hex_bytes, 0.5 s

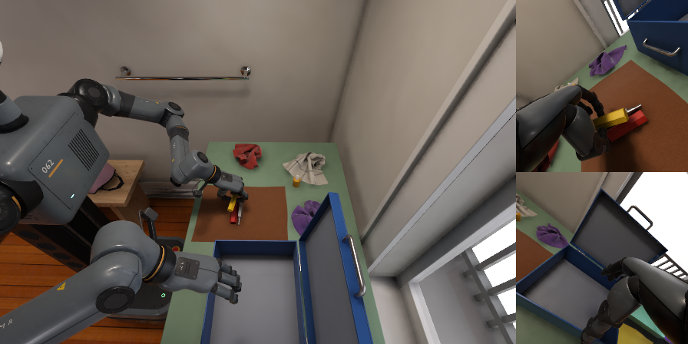R -119 566 177, 0 100 0, 100 0 -5, 96, tips 17 -13 122, 29 106 123, 6 107 125, -18 107 121. L -102 773 530, 1 100 1, -100 1 -8, 7, tips 16 -29 108, 25 -60 108, 6 -45 63, -14 -43 56. Base. Camera 825, -2 76 65, 100 2 0

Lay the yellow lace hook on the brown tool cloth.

8008008008008008000008008008008008008008008008008008008008607D68B87F080262AFFF800800800800800800800800800800800800800800800
